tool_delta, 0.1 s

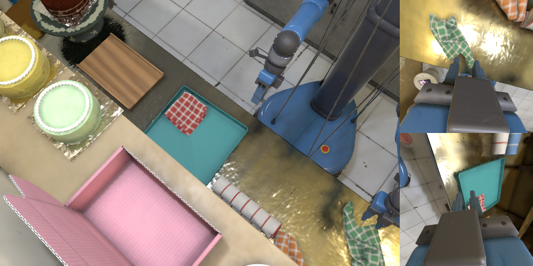R 142 1085 500, -33 84 -43, -50 -55 -67, 19. L 464 1081 86, -13 97 -22, -82 2 57, 34. Base. Camera 2078, -5 94 33, 100 5 0

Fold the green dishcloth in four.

R500500500 L507482506501499490500 B500500500
